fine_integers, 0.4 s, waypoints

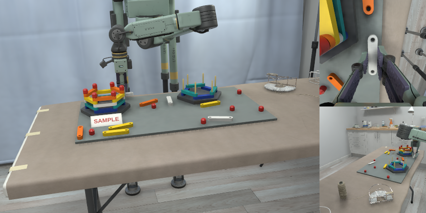R 496 -174 44, 0 0 -100, -100 3 0, 17. Base. Camera 1828 -242 470, -92 16 -36, 18 98 -4
49582,-17395,4433,21899,-22468,39,1714,0,0,0

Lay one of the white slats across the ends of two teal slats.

51489,-6406,9623,26297,-17155,42,17,-23,-10,-1
